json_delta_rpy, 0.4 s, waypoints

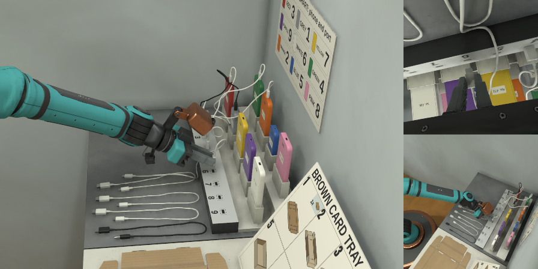R 787 -75 79, 71 -49 -50, 57 82 0, 15. Base. Camera -72 -940 976, 57 60 -56, 74 -67 3

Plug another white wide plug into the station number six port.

{"arm": {"position": {"x": -0.2, "y": 0.8, "z": -11.3}, "grip": 0.00}}
